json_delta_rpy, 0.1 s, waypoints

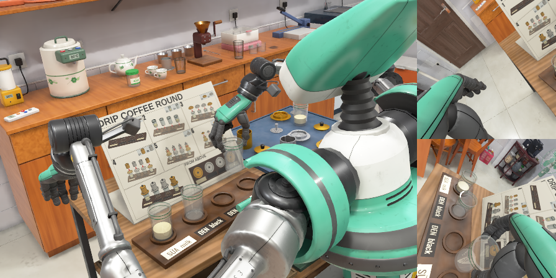R 458 -24 166, 1 -1 -100, 34 94 -1, 49, tips 15 12 124, 24 77 125, 6 77 125, -10 43 56, -22 42 51. L 350 447 243, 0 0 -100, -100 1 0, 96, tips 15 12 123, 21 -106 124, 4 -106 125, -13 -107 122, -28 -104 102. Base. Camera -327 652 685, 72 -55 -43, -63 -77 -7

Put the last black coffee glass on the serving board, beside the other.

{"right": {"position": {"x": -12.8, "y": 50.2, "z": -27.7}, "rotation": {"roll": 0.3, "pitch": 0.0, "yaw": 3.1}, "grip": 0.36, "thumb": {"thumb_x": 2.2, "thumb_y": 19.8, "thumb_z": -3.0}, "index": {"index_x": -0.9, "index_y": -9.7, "index_z": -1.3}, "middle": {"middle_x": 0.5, "middle_y": -9.9, "middle_z": -3.0}, "ring": {"ring_x": -0.5, "ring_y": -0.5, "ring_z": 0.5}, "little": {"little_x": 0.6, "little_y": -0.4, "little_z": 0.3}}, "left": {"position": {"x": -0.2, "y": 0.0, "z": 0.5}, "rotation": {"roll": 0.0, "pitch": 0.3, "yaw": 0.6}}}
